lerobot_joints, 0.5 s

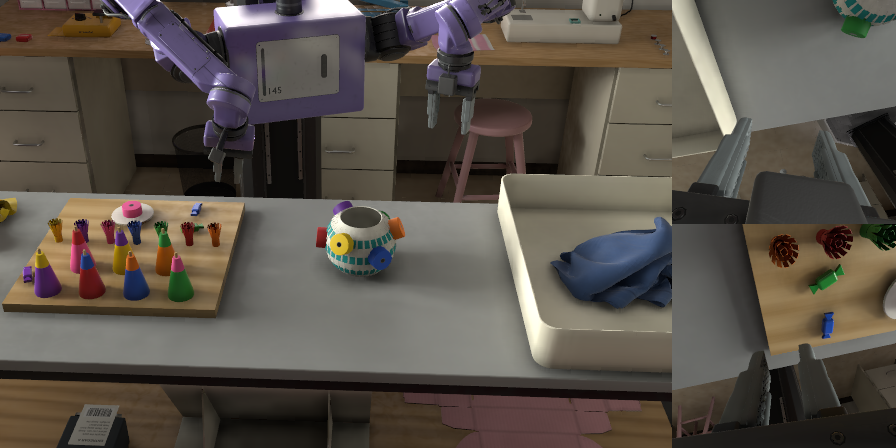R joints 150 30 26 108 -8 -92 -103, 416 -228 150, -31 -4 -95, -27 -96 13, 28. L joints 128 40 68 87 79 117 142, 527 208 256, 0 0 -100, -66 -75 0, 58. Torso joints 626. Base. Camera 1866 -440 940, -81 25 -53, 29 96 0
{"right_j1.pos": 150.1, "right_j2.pos": 30.1, "right_j3.pos": 25.7, "right_j4.pos": 108.2, "right_j5.pos": -7.8, "right_j6.pos": -92.3, "right_j7.pos": -103.2, "right_grip.pos": 30, "left_j1.pos": 128.2, "left_j2.pos": 40.4, "left_j3.pos": 67.6, "left_j4.pos": 87.1, "left_j5.pos": 78.9, "left_j6.pos": 117.1, "left_j7.pos": 141.5, "left_grip.pos": 62, "t1.pos": 626.0, "forward.pos": 0.0, "left.pos": 0.0, "turn_left.pos": 0.0}

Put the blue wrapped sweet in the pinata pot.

{"right_j1.pos": 161.3, "right_j2.pos": 40.2, "right_j3.pos": 12.3, "right_j4.pos": 125.8, "right_j5.pos": -22.5, "right_j6.pos": -83.8, "right_j7.pos": -100.6, "right_grip.pos": 30, "left_j1.pos": 128.1, "left_j2.pos": 40.4, "left_j3.pos": 67.5, "left_j4.pos": 87.1, "left_j5.pos": 78.9, "left_j6.pos": 117.0, "left_j7.pos": 141.5, "left_grip.pos": 62, "t1.pos": 626.0, "forward.pos": 0.0, "left.pos": 0.0, "turn_left.pos": 0.0}
